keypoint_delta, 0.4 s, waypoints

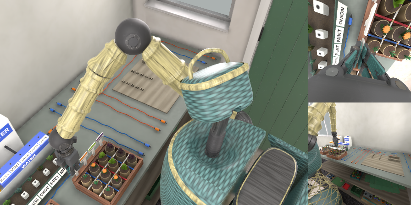R -347 1133 620, 0 100 0, 87 0 -50, 3. Base. Camera 2060, 0 75 67, 100 -1 0

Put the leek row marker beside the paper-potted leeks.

R500500500504500498496500502 B500500500
